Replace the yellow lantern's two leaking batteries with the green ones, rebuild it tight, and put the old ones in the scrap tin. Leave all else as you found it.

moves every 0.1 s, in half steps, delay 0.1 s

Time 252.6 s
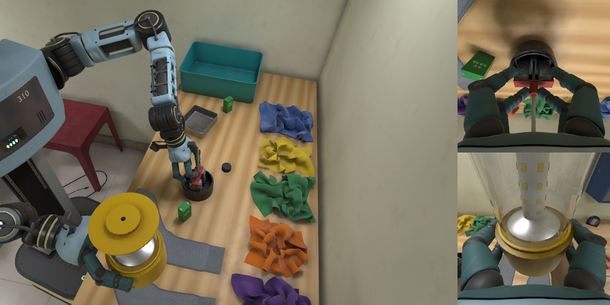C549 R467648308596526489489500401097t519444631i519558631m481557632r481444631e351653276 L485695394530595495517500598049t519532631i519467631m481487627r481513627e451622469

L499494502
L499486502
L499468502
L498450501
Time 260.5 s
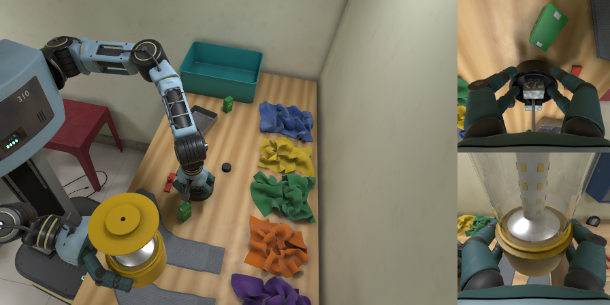C549 R467648308596526489489500401097t519444631i519558631m481557632r481444631e351653276 L488702383503598517401500517049t519532631i519467631m481472632r481528632e453630441

Lm500517495r500483495
Lm500517495r500483495
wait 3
L498494501
L498486501
L498468501
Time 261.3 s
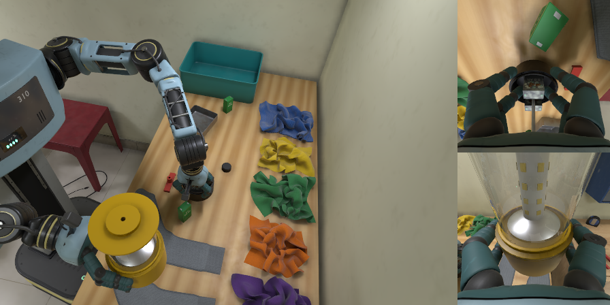C549 R467648308596526489489500401097t519444631i519558631m481557632r481444631e351653276 L488701383503599517401500517049t519532631i519467631m481477631r481523631e453629441

L497450503
L495426505500504500500
L488412505500510500500e491458510
L470420510500528500500e491454524
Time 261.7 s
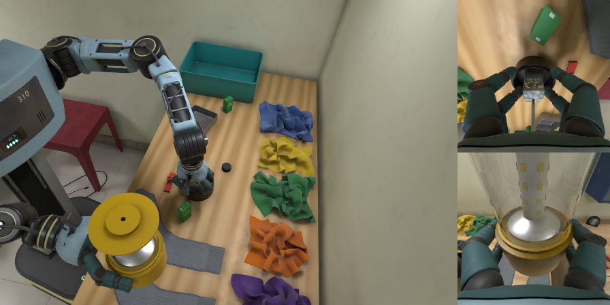C549 R467648308596526489489500401097t519444631i519558631m481557632r481444631e351653276 L488693383503599517402500518049t519532631i519467631m481477631r481523631e452625443

L446438520500550500500e493458546
L428464540500580500500e495468576
L420486561500604500500e494482600
L435504583500614500500e490496618
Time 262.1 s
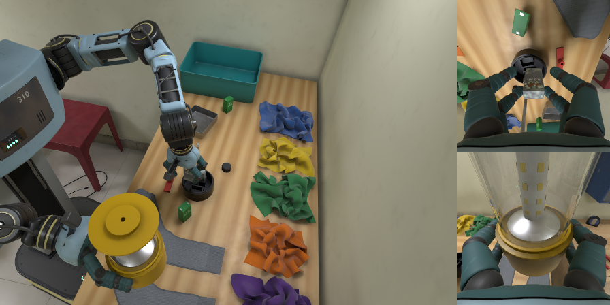C549 R467648308596526489489501401097t519444631i519558631m481557632r481444631e351653276 L480683387509599515412501548049t519532631i519467631m481477631r481523631e451618454

L459514601501616502500e482508628
L495524613501606502500
L526534620501592502500
L555544622502576501500
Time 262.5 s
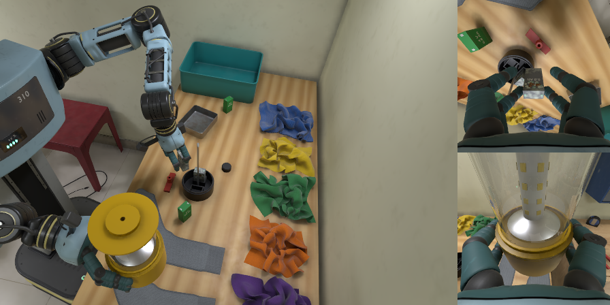C549 R467648308596526489489501401097t519444631i519558631m481557632r481444631e351653276 L475686403516599506459501591049t519532631i519467631m481477631r481523631e448621477

L569550615502562501500
L571554601502546501500
L563552584502534499500e480528542
L545550561502524499500
